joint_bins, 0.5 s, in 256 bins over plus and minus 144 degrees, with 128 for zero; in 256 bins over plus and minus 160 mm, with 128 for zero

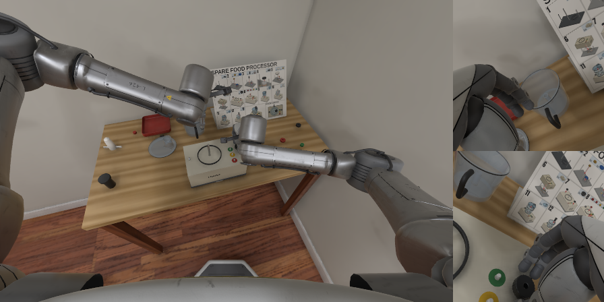R joints 48 35 -68 115 20 -85 77, 603 -48 124, 2 0 -100, 99 11 2, 34, tips 14 25 134, 26 74 135, 6 75 135, -11 44 67. L joints 92 47 -100 119 53 -83 123, 639 103 243, 0 0 -100, -92 -39 0, 71, tips 11 -7 134, 26 -94 136, 7 -95 135, -11 -43 71. Torso joints 834. Base. Head 0 52. Camera 132 0 686, 62 0 -79, 0 -100 0

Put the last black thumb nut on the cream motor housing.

130 128 130 130 131 125 127 81 128 128 128 128 128 128 128 128 128 128 128 129 128 128 128 128 128 128 128 174 128 128 128 128 128 128 128 128 128 128 128 128 128 128 128 128 128 128
